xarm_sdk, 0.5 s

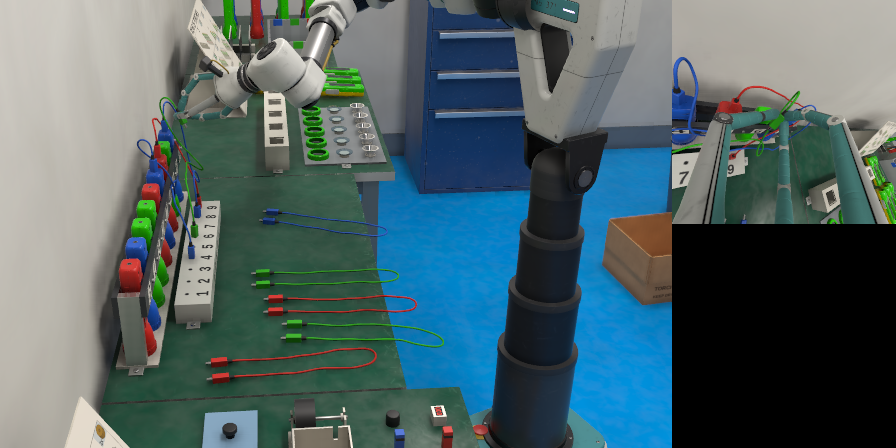R 548 -564 252, 46 -74 -49, -79 -59 17, 6, tips 0 -14 199, 5 3 197, -7 4 197. Base. Camera 1041 1111 863, -41 -79 -45, -89 46 0
arm.set_servo_cartesian([548.1, -564.3, 252.4, 161.2, -58.6, -36.7])
arm.set_gripper_position(28)
arm.move_thumb(0.0, -14.0, 199.1)
arm.move_index(5.1, 3.4, 197.5)
arm.move_middle(-6.5, 3.8, 197.4)
base.move(0.0, 0.0, 0.0)

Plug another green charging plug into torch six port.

arm.set_servo_cartesian([587.6, -606.4, 227.5, 152.0, -66.8, -27.6])
arm.set_gripper_position(35)
arm.move_thumb(0.0, 7.4, 191.1)
arm.move_index(-0.9, -11.7, 192.4)
arm.move_middle(-0.6, -11.2, 192.4)
base.move(0.0, 0.1, 0.0)
